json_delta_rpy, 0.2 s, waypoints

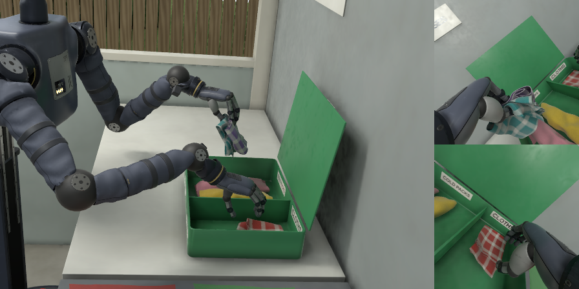R 668 -69 103, 24 6 -97, 94 24 24, 48, tips 15 15 124, 21 78 125, 4 79 126, -12 79 121, -28 81 109. L 574 240 237, 50 -4 -87, -86 8 -50, 3, tips 16 -33 126, 22 -52 126, 3 -51 126, -13 -49 122, -28 -49 110. Base. Camera 746 -1334 832, -12 91 -39, 98 17 8

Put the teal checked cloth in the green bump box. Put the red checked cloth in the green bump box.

{"right": {"position": {"x": 7.4, "y": 0.3, "z": -21.9}, "rotation": {"roll": -1.0, "pitch": 3.4, "yaw": 0.0}, "thumb": {"thumb_x": 0.2, "thumb_y": 0.2, "thumb_z": 0.0}, "index": {"index_x": -0.1, "index_y": 0.0, "index_z": 0.0}, "middle": {"middle_x": 0.0, "middle_y": 0.5, "middle_z": -0.1}, "ring": {"ring_x": 0.0, "ring_y": 0.2, "ring_z": 0.0}, "little": {"little_x": 0.1, "little_y": 0.5, "little_z": -0.1}}, "left": {"position": {"x": -0.2, "y": -0.1, "z": 0.0}, "grip": 0.00, "thumb": {"thumb_x": 0.9, "thumb_y": -24.9, "thumb_z": -9.0}, "index": {"index_x": -1.8, "index_y": 12.9, "index_z": -4.7}, "middle": {"middle_x": 1.0, "middle_y": 6.2, "middle_z": -3.0}, "ring": {"ring_x": 0.3, "ring_y": 0.7, "ring_z": -0.6}, "little": {"little_x": -0.1, "little_y": -0.8, "little_z": 0.0}}}
